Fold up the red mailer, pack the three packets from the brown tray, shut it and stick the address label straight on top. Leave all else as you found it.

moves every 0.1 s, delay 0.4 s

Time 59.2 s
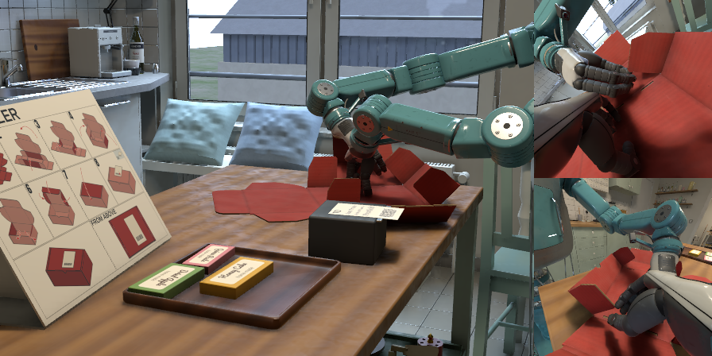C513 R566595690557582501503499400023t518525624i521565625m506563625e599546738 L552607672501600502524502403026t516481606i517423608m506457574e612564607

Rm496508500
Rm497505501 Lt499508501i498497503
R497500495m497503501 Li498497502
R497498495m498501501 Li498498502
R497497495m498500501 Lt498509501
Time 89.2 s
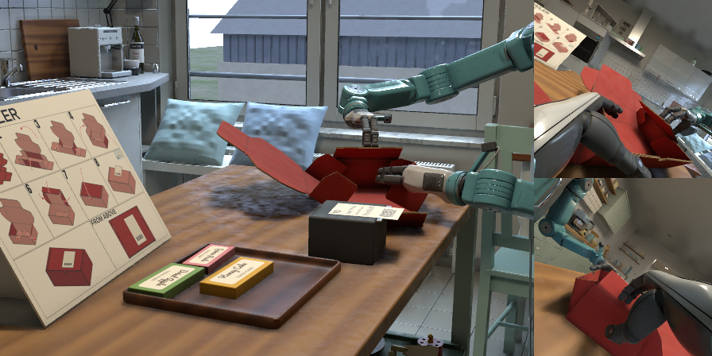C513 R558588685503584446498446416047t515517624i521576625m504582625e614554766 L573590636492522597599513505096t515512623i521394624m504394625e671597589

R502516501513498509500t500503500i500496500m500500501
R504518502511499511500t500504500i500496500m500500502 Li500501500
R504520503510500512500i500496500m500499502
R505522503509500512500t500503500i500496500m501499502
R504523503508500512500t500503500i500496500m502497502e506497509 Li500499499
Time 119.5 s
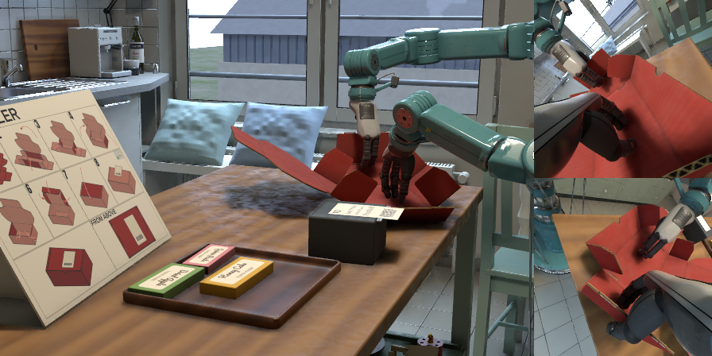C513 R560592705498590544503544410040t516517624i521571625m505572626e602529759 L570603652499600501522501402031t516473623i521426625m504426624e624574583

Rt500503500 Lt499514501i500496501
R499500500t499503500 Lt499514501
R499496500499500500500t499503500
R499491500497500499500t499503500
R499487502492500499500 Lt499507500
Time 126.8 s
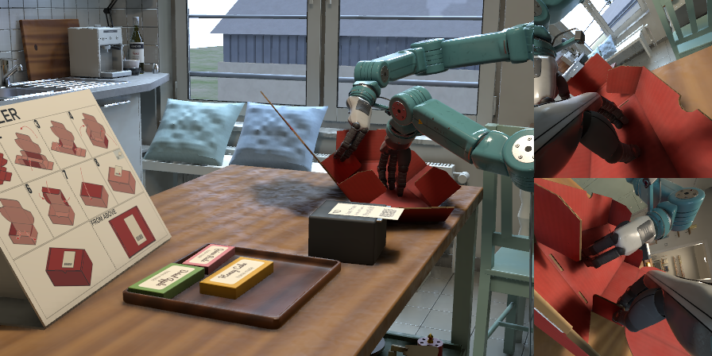C513 R545588689451587499501499400000t514538624i521549624m505551625e610537770 L571602670500600500522500402043t515482625i521424626m504424625e620573596

R502507502
R508509502
R514511502501500498500
R517513502t508538478i498480488
R516515501501500499500
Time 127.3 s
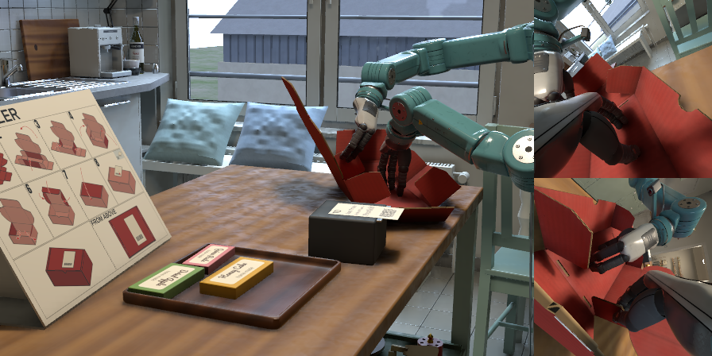C513 R547588689450587499501499400000t514538624i521549623m505551625e611537770 L571602670500600500522500402043t515482624i521424625m504425625e620573596

R515517501 Lt499498500
R513518502500501499500
R508514502
hold
hold
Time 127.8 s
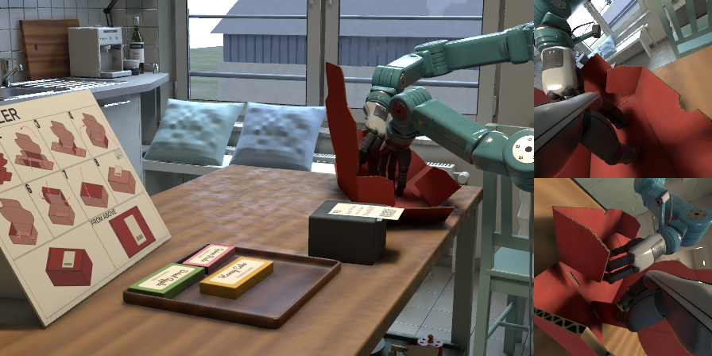C513 R554592689449586499502500400000t514538624i521549623m505550624e613539773 L571602670500600500522500402043t515482624i521424625m504425625e620573596

Lt499502500i500495500m500496500
Rt511539478i498481489 Lt499508500i500488500m500491500
Lt499516500i500480500m500486501
Rt508538478i498480488m500486493 Lt499525499i500473498m500482500
Lt500529498i500469496m500477500
Lt501532493i500484497m500475498
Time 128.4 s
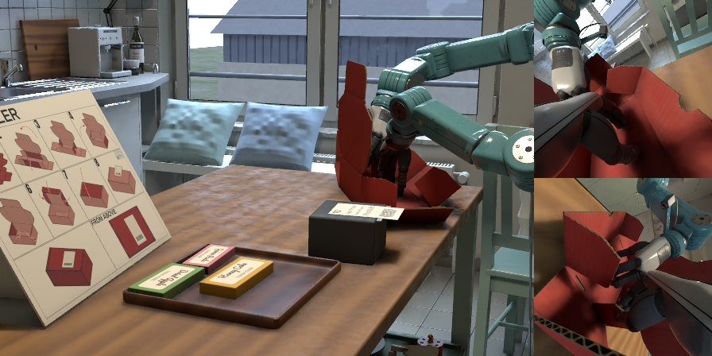C513 R555593689447585499501499400000t512539624i521549623m505551624e614540774 L571603670500600500522500402046t515482624i521423625m504421625e620573596

Lt501517495i500497500m500475498
Lt500501500i500505502m499476497
Lt500493503m499484498
Lm499493500
Ri498479488m499485492 Lt500494502i500502501m500500501
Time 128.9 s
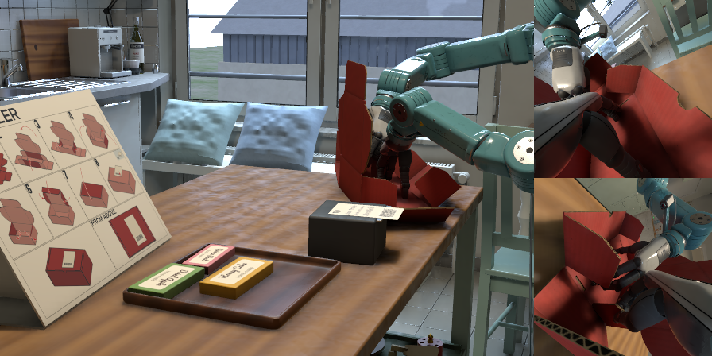C513 R555593689448585499501499400000t512539623i521549623m506551625e614540774 L571603670499600501522501402096t515520620i521392623m505394624e621574595

Lt500493503m500511503
Li500503501m500514503
Lt501493502m500515503
Lm501514503
Lm501514502
Li501499500m501514503
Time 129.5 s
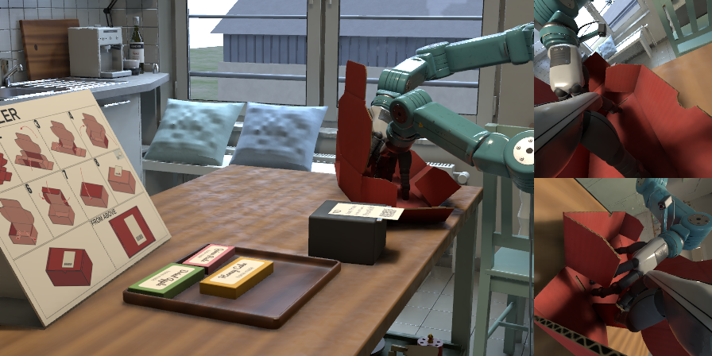C513 R555593689448585499501499400000t512539623i521549624m505551625e614540774 L571604670499600501522501402096t515515622i521393624m504382623e620574595

Lm500513502
Lt500497501i501498499m500512502
Lt500497501i500499499m500512502
hold
Lm500511503
Lm500511503
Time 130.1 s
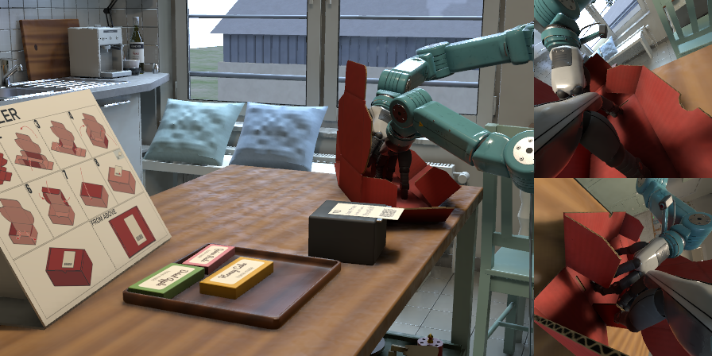C513 R555593689448585499501499400000t511539623i521549624m505551625e614540774 L571603670499600501522502402096t515511623i522396625m504392624e620574595

Rt510538479
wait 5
Lt501498500
Rt511538479m501484491
hold
Lt500499500
hold
Lt500498500
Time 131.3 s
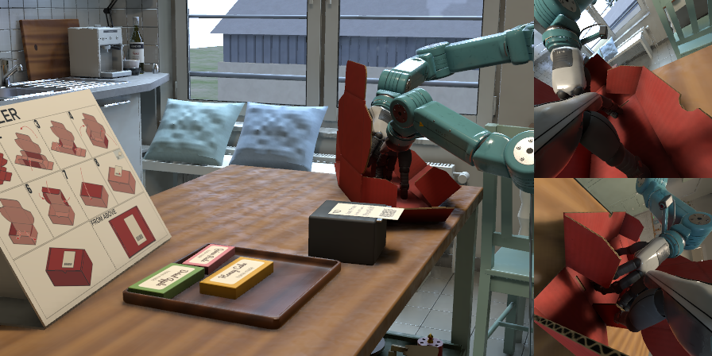C513 R555593689448585499501499400000t512539623i521549624m505551625e614540774 L571603671499600502521502402096t516509623i522395624m504394625e621574595

hold
Lt500499500
hold
hold
Lt500499500
hold
hold
Lm501511501
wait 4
Lm500509501
Lm500508502
hold
hold
R504510501501500497500 Lm500508502
L500505497
L500494495497499498500m500507502
L499481490498497498500t500501501
L496470481499492499500t500503500m499501500
L495469471500487499500t500504500m499494499
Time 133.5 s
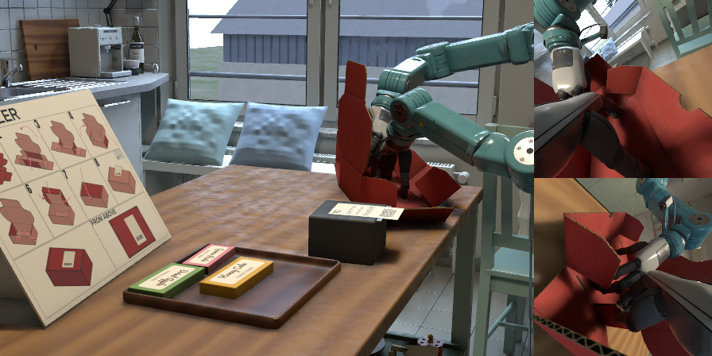C513 R555593689448585499501499400000t511539623i521549624m503551625e614540774 L571603670499600502521502402096t516508623i522395624m505395625e621574595

Rm502483490 L495471469502485496500m499492498
R503510501 L497476472505485492500
L499480477508486489500
L501484481509487488500
L501486484509487488500
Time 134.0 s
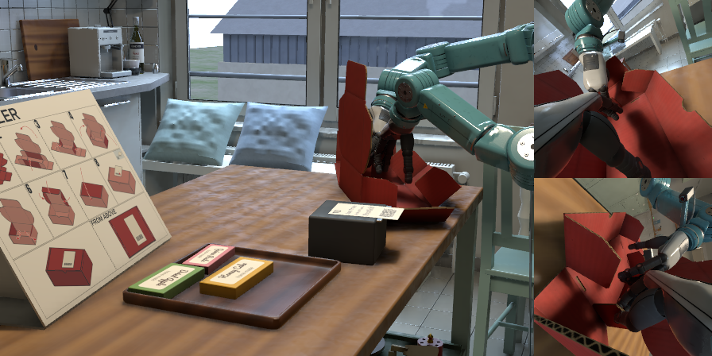C513 R556593689448586499501499400000t511539623i521549624m504551625e614540774 L570590659502600502537501407096t516512623i522395624m504396626e620571588

L501487485509487488500
L501487485510488488500
L502489485511489488500
L502491485511489488500
L501492486512489489500
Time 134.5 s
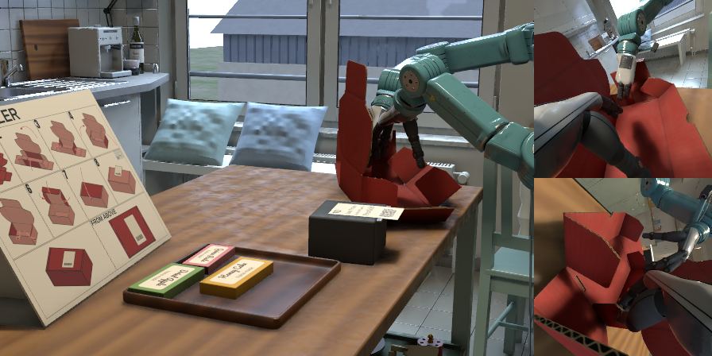C513 R556593689448586499501499400000t512539624i521549624m504551625e614540774 L570580650520596520560504420096t516512623i521395624m504394625e622571581

L501494486513489490500
L502496486515490491500
L502499487516491492500
L501501488516491493500
L501503489516492494500
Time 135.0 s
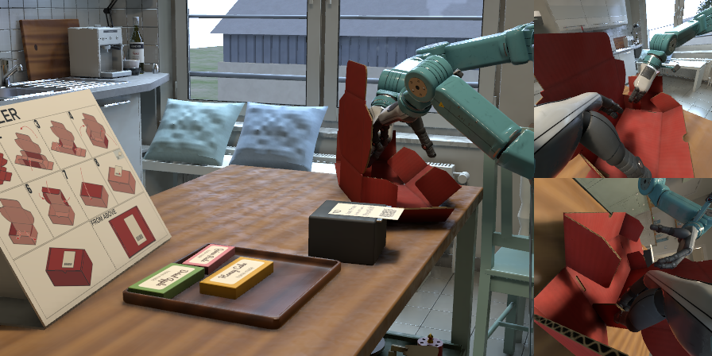C513 R556593689448586499501499400000t512539624i521549624m504551625e614540774 L572575643532583545576506435096t516512623i521395624m504394625e628574577

L501505489517492495500
L501507490518492496500e524518508
L501508491518493496500
L501509491518493496500
L501509491518493497500
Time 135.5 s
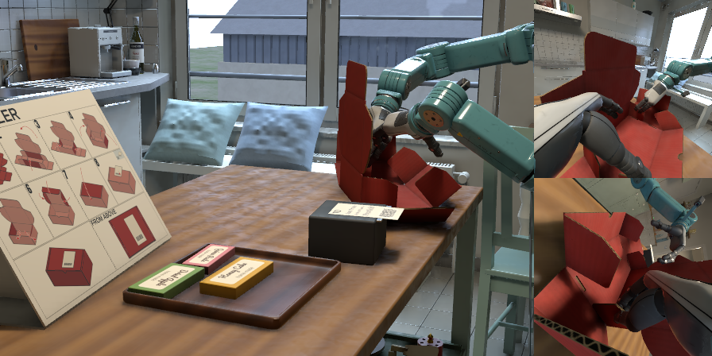C513 R556593689448586499501499400000t512539624i521549624m504551625e614540774 L573574637532561572586513451096t516512623i521395624m504394625e639582575

L501509492518493497500
L501508493517494497500
L501505496511496498500
hold
hold
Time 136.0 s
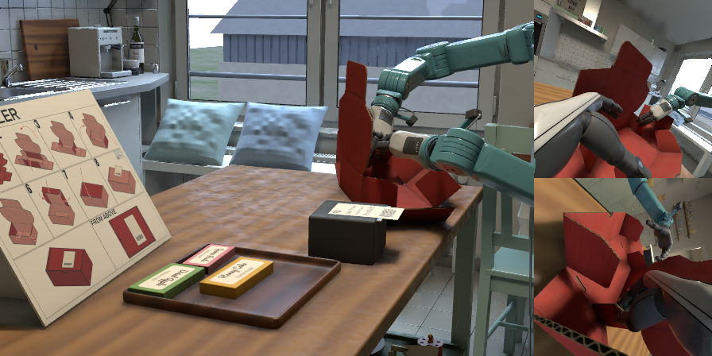C513 R556593689448586499501499400000t512539624i521549624m504551625e614539774 L573577633525532592593520468096t516512623i521395624m504394625e651590581

hold
hold
hold
hold
hold
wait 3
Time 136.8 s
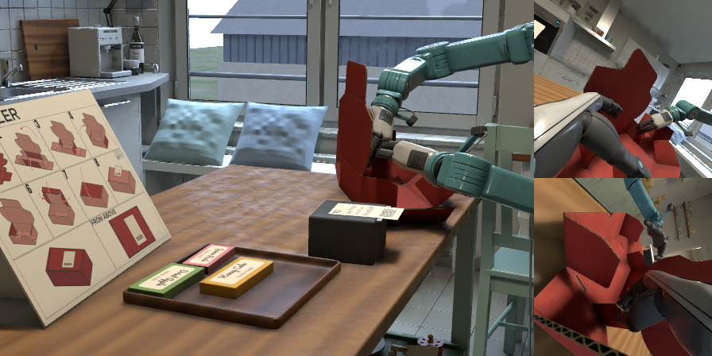C513 R556593689448586499501499400000t512539624i521549624m504551625e614539774 L573578632522523595594521473096t516512623i521395624m504394625e654592583

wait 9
Rt512538479
hold
L500508500
L500520499
L500526499500500499500
L500524499499500497500
L500520500498500494500
L499516500498500492500
L499511500498499493500
Lm497500500
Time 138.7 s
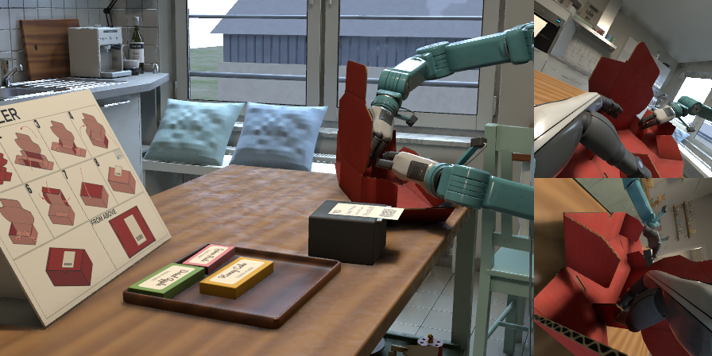C513 R556593689448586499501499400000t512539624i521549624m504551625e614539774 L573586632522522595594520473096t516512623i521395624m504394625e655593584

L500508500499500496500m496501500
Lm494501500
Lm493502501
Lm492502501
L499507500m491503501
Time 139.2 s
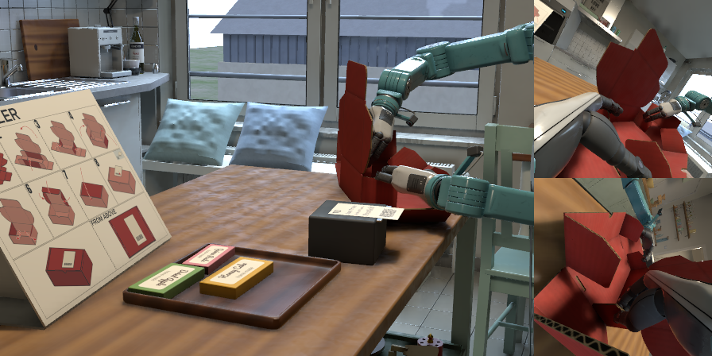C513 R556593689448585499501499400000t512539624i521549624m504551625e614539774 L573590632523523595595514474096t516512623i522395624m510392625e656593584

hold
Lm490503501
Lm489503501
Lm489504501
Lm489504501
Rt510531485i499483490m501486492 Lm489504501
R502509501t504513496i499493497m500494497 Lm488504501
R502507501t500499500i500501500m501500500
R501505501m501501500 Lm487505500
R500501501t501499500i501502500m500502500
R499491501t501498500i500502500m500502500 Lm487505500
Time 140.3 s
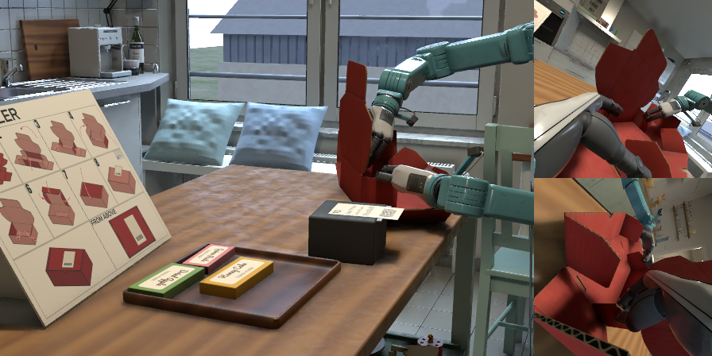C513 R556593689448586499501499400000t512538624i520549623m504551625e614539774 L573590632523523594595515473096t516512623i522395624m507393625e655593584

R499481500500500499500t501495500i500505500m500505500 Lm487504500
R498478500501501493500t502491500i500513500m500513499
R496480500501502486500t502487500i501518501m500517499
R496481499500502482500t502489500m500514500
R498481500500502481500m500507501
